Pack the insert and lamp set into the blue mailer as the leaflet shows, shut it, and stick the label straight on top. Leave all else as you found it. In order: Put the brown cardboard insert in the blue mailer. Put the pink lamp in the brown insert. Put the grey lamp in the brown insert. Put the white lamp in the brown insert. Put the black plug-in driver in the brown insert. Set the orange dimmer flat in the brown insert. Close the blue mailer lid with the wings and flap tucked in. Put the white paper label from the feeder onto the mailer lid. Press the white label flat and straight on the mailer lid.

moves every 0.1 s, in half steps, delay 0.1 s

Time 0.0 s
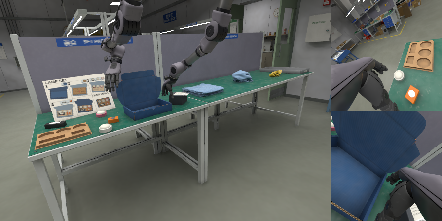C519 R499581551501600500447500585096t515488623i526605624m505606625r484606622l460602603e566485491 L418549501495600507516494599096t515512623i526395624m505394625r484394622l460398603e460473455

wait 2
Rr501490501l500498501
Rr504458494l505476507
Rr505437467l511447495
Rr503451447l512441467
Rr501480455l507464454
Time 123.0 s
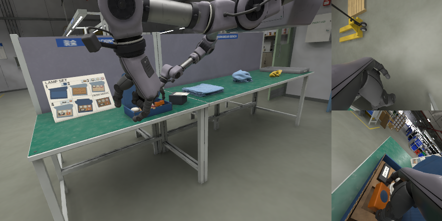C519 R481589539502599513410507458041t515507624i524582626m505545563r488543555l472540551e572505565 L473536348448575540421439511024t515481624i523426625m505457574r489459566l473462559e548483373

R496522502
R493512503
R492504502
R492500502
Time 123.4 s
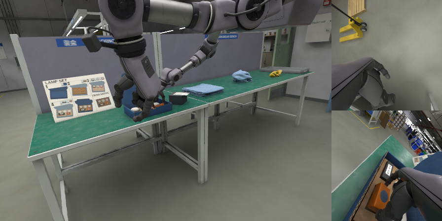C519 R480593539502599513410507458041t515507624i524582625m505545563r488543555l472540551e572509562 L473536348448575540421439511024t515481624i523426625m505457574r489459566l473462559e548483373

R496500502501500502500
R497500499502500504500
R501504497504500509500
R505508497508500516500
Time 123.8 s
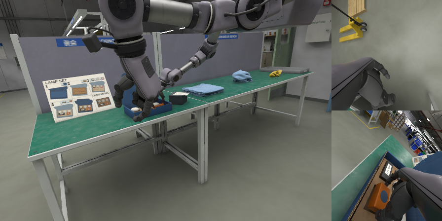C519 R479593539497599515409504458041t515507624i524582625m505545563r488543555l472540551e573510561 L473536348448575540421439511024t515481624i523426625m505457574r489459566l473462559e548483373

R509512496509500520500
R509514496509500520500
R507510497507500514500
hold
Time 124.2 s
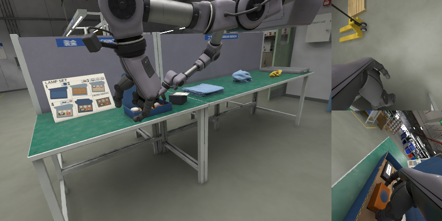C519 R480595539486597520409496458041t515507624i524582625m505545563r488543555l472540551e580514557 L473536348448575540421439511024t515481624i523426625m505457574r489459566l473462559e548483373

hold
R500500500499500503500
hold
hold
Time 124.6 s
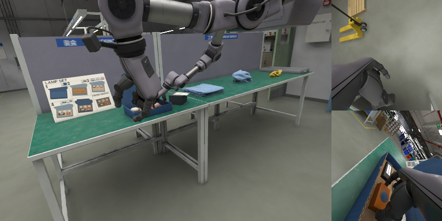C519 R481595539485597520409494458041t515507624i524582625m505545563r488543555l472540551e581515557 L473536348448575540421439511024t515481624i523426625m505457574r489459566l473462559e548482373

hold
Rt501508500i500493500
Rt500499500i500499500
Ri500501500
hold
Rt500499500i500501500
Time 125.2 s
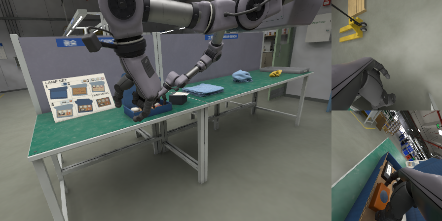C519 R481595539485597520409494458044t515505624i524583626m505545563r488543555l472540551e581515557 L473536348448575540421439511024t515481624i523426625m505457574r489459566l473462559e548483373

Ri500501500
Rt500495500i500505500m500500501r500500501
Rt500494500i501509500m500499505r500498505l500499504
Rm500500506r500499505
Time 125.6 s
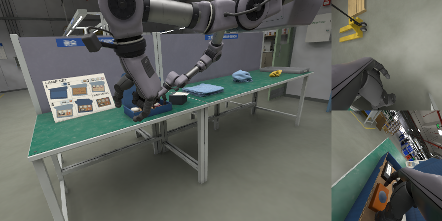C519 R481595539485597520409494458049t515502624i524587626m505545564r488543556l472540551e581515557 L473536348448575540421439511024t515481624i523426625m505457574r489459566l473462559e548483373

Rt500499500m500500506r500499505l500499505
Rm500500506r500499505l500499504
Rr500499505l500499504
hold
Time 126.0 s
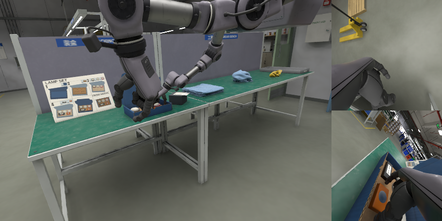C519 R481595539485597520409494458054t515499624i525593626m505544572r489541563l473538557e581515557 L473536348448575540421439511024t515481624i523426625m505457574r489459566l473462559e548483373

Rm500500501
Rl500500501
R500490500
R500474500 L499500503
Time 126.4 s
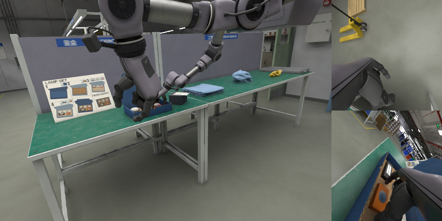C519 R481594539485597520409494458054t515499624i525593626m505544574r489541566l473538559e581514558 L473536348448575540421439511024t515481624i523426625m505457574r489459566l473462559e548483373

R498454501
R499438503 L497500504
R502438481495504498500 L499502503
R506448446483512497500 L499500503
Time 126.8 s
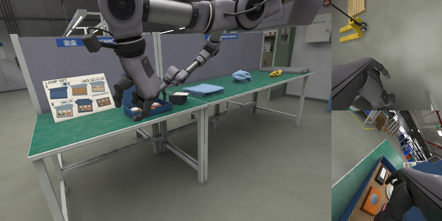C519 R481582536486597518408494460054t515499624i525593626m505544574r489541566l473538560e578504567 L472536349448575540421439511024t515481624i523426625m505457574r489459566l473462559e548482373

R508458419471522496500
R506464409463530495500
R500466410458536495500
R498466410455540494500
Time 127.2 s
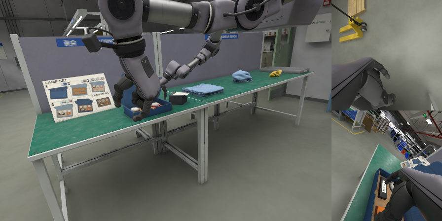C519 R482575519489599497402489481054t515499624i525593626m505544574r489541566l473538560e580509563 L472536349448575540421439511024t515481624i523426625m505457574r489459566l473462559e548482373

R494466412455542494500
R491468416455540493500
R490466417454540491500
R489464419454538491500
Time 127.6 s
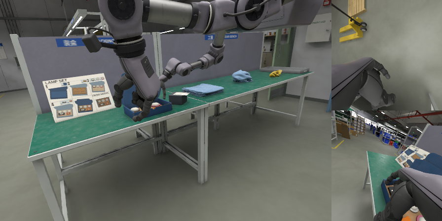C519 R480566497489592464402495518054t515499624i525593626m505544574r489541566l473538560e583521549 L472536349448575540421439511024t515481624i523426625m505457574r489459566l473462559e548482373

R490462417453538489500
R489462419453536489500
R487460416452534487500
R490460417453532484500
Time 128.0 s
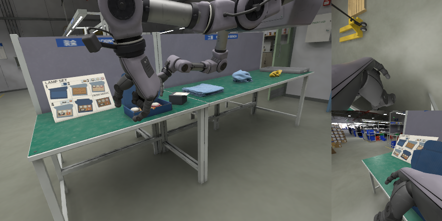C519 R477559481484579440409511540054t515499624i525593626m505544574r489541566l473538560e583532531 L472536349448575540421439511024t515481624i523426625m505457574r489459566l473462559e548482373

R492458417454532482500
R495460418454530477500
R498470430459524479500
R501482451472518482500
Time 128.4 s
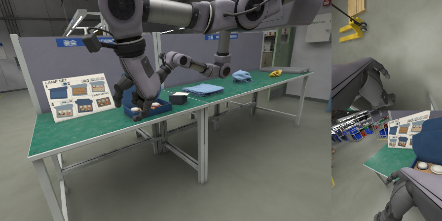C519 R476550463478558422422538550054t515499624i525593626m505544574r489541566l473538560e581538512 L472536348447575540421439511024t515481624i523426625m505457574r489459566l473462559e548482373

R504494471483512488500
R501498488493504494500
hold
hold
